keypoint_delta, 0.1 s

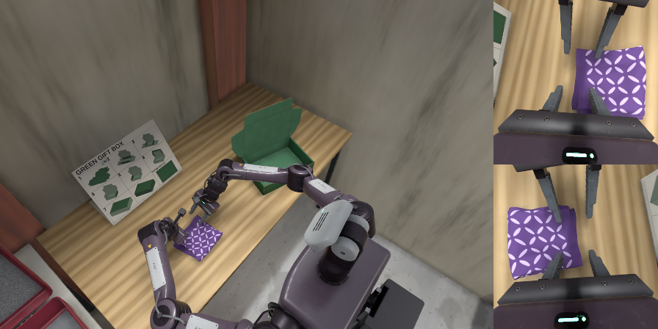R -201 1226 720, -47 86 -22, -73 -24 64, 50. L -261 1226 654, 12 86 50, 77 24 -60, 50. Base. Camera 2073, 1 77 64, 100 -1 0

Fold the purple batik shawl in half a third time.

R506499486485503519488489516 L517499494478503512482489510
